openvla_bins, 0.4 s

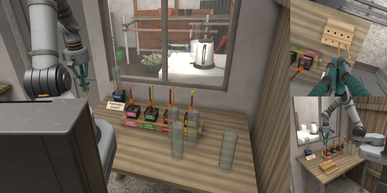R -287 -38 988, 7 86 51, -75 38 -54, 6. Base. Camera 723, -5 -87 -48

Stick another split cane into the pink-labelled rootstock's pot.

186 93 131 127 127 130 12 128 128 128
